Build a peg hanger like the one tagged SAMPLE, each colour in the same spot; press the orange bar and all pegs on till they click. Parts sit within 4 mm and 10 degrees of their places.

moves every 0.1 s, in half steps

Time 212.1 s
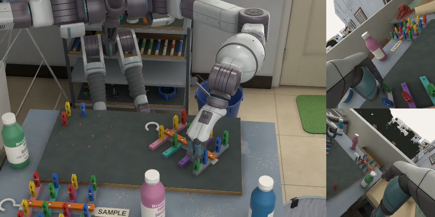C538 R362718612500600501525501403119t521486652i530630654m506630655e290742688 L525783550499600498549503587004t521460652i524425655m509445580e582744677

L441488537500492500500t500509501i498490500m500501509e511472517
L416492554500488500500m500500508
L401494565501486499500i500499501
L396496568501486499500m500500503e500468508
L396498568501484501500m500500503e493468501
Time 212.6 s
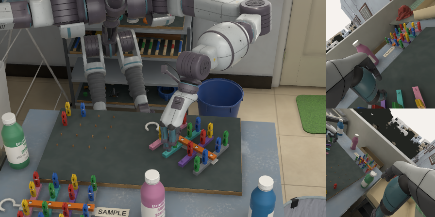C538 R361718612500600501525501403119t521486652i530630654m506630655e290742688 L503781565500600498539502592018t521469653i523415655m509446590e584736681

L396498568501484501500e485464496
Re500500500 L396500568503486500500m499500502
L397500566503486500500
L396496565503486500500
L396504568503486500500
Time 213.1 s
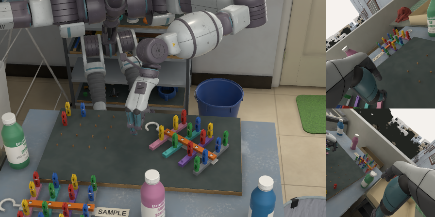C538 R361718612500600501525501403119t521486652i530630654m506630655e290742688 L475781584500600499525501597017t521469653i523416655m508446592e577726677

L396500568501486499500
L397500566501484499500e438464465
L397500566503484500500e431464464
L396500568503486500500e424466462
L396504568501486499500e417470461
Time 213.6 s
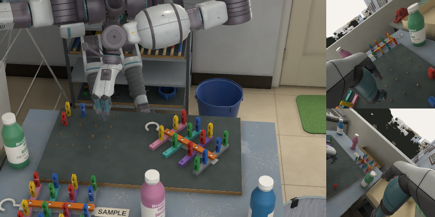C538 R361718612500600501525501403119t521486652i530630654m506630655e290742688 L447781602500600499510501599017t521469653i523416655m508446592e560718668

L396504568501486499500e407468462
L397504566501486499500e400472463
L403502561501486499500e403472469
L411506558501488499500e407480473
L430506546500490500500e424490479
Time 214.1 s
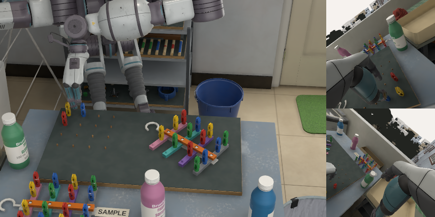C538 R361718612500600501525501403119t521486652i530630654m506630655e290742688 L421782620501600500497500600017t521469653i523416655m508446592e534711659

L450508532501492501500e445494486
L476506515
L494502506
hold
hold
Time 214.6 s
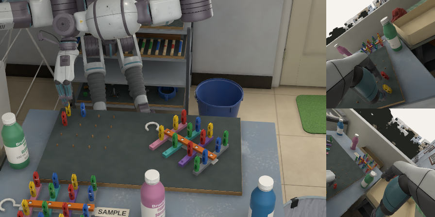C538 R362718612500600501525501403119t521486652i530630654m506630655e290742688 L414783624501600500493500600017t521469653i523416655m508446592e527710657

L501518499t500497500i500503500
L501534499t500494500i500506500
L500532500i500506500
L499520499t500495500i501506500
L500510500t500495500i501506500
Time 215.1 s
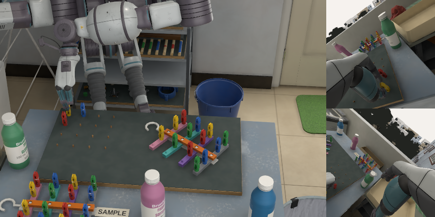C538 R362718611500600501525501403119t521486652i530630654m506630655e290742688 L414789624501600500493500600008t521463653i523422655m508446592e527713655

Lt500495500i501506500
Lt500495500i501506500
Lt500495500i501506500
L500498500t500495500
L500488500t501494498i501507497m500500499
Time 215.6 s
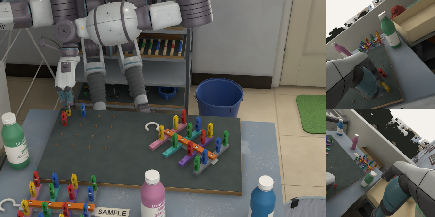C538 R362718612500600501525501403119t521486652i530630654m506630655e290742688 L414790624500600500493500600000t521458654i525428656m508446592e527714655

L504474496t501488496i502513495m501500496
L529466481499504499500t502482493i503518492e532482516
L560466464499510499500m500500496e566488525
L586474448499514501500i503518493m500500496e593506530
L600482439500516503500m500500496e606520534
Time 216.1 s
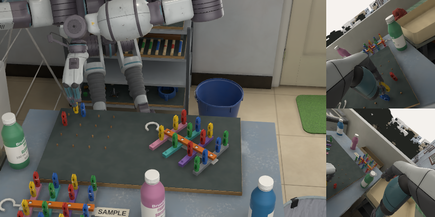C538 R361718612500600500525500403119t521486652i530630654m506630655e290742688 L425782617501600500500500600000t522456653i525430655m509446587e539712660

L604488435499516501500m500500496e605526537
L603490434499516501500e597526540
L601492435499516501500m500500496
L604496435499516501500
L606498437499516501500
